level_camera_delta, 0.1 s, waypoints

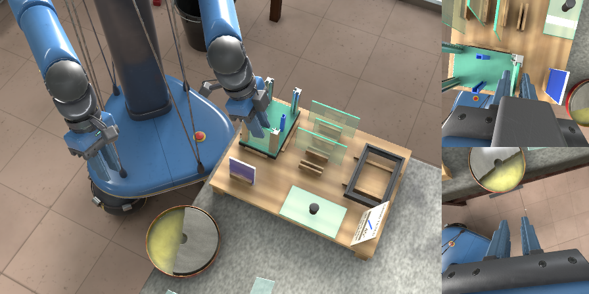R -264 911 501, 18 93 -33, -55 -19 -81, 22. L 63 949 626, 33 93 -17, -46 0 -89, 20. Base. Camera 1091, -3 85 52, 100 3 0

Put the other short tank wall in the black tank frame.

R500500500 L499497500500500501500 B500500500
